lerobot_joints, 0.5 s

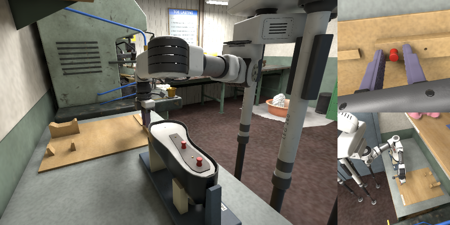R joints -45 102 98 126 -94 -77 -109, 614 -111 42, 0 0 -100, -50 87 0, 27. Torso joints 660. Base. Camera 527 656 366, -2 -94 -34, -100 4 -3
{"j1.pos": -45.2, "j2.pos": 101.5, "j3.pos": 98.5, "j4.pos": 125.9, "j5.pos": -94.4, "j6.pos": -76.7, "j7.pos": -109.4, "grip.pos": 25, "t1.pos": 659.7, "forward.pos": 0.0, "left.pos": 0.0, "turn_left.pos": 0.0}

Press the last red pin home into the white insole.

{"j1.pos": -45.2, "j2.pos": 101.6, "j3.pos": 98.4, "j4.pos": 125.8, "j5.pos": -94.5, "j6.pos": -76.7, "j7.pos": -109.4, "grip.pos": 3, "t1.pos": 659.8, "forward.pos": -0.1, "left.pos": 0.0, "turn_left.pos": 0.0}
